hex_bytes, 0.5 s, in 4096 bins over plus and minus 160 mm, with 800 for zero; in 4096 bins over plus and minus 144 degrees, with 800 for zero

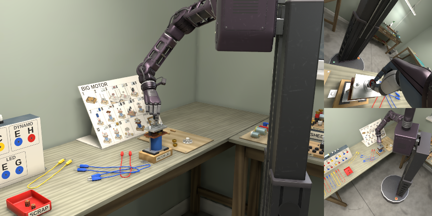R -26 427 1423, 0 100 0, 30 0 -95, 1, tips 13 29 104, 13 49 105, 6 36 62, -9 34 55, -18 33 50. Base. Camera 599, 0 26 97, 100 0 0

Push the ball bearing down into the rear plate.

7FA81581D800800800FDA800800800800800800800800800800800800800800800800800800
